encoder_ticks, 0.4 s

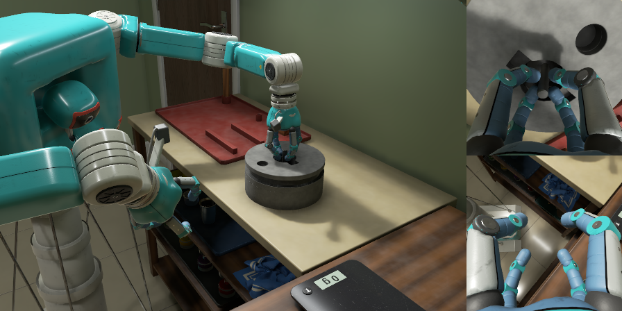R joints 54 76 -47 104 -56 64 -102, 451 -244 961, 3 71 -70, 69 -53 -50, 53, tips 0 -33 123, 34 0 123, 0 33 123, -33 0 123. L joints 72 40 -60 77 -103 89 -90, 559 192 863, 5 -4 -100, -74 -67 -1, 18, tips 0 16 123, 15 0 122, 0 -15 122, -15 0 121. Torso joints 396. Base. Camera 706 -782 1342, -25 86 -44, 96 27 -2
2659,2917,1513,3236,1409,2772,883,53,0,-33,123,34,0,123,0,33,123,-33,0,123,2867,2507,1365,2921,879,3060,1028,18,0,16,123,15,0,122,0,-15,122,-15,0,121,396,0,0,2048

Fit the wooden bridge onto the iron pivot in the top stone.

2659,2916,1513,3236,1409,2772,883,53,0,-34,123,34,0,122,0,33,123,-33,0,123,2883,2547,1383,2951,906,3092,1050,44,0,29,123,30,0,124,0,-30,124,-29,0,123,396,0,0,2048
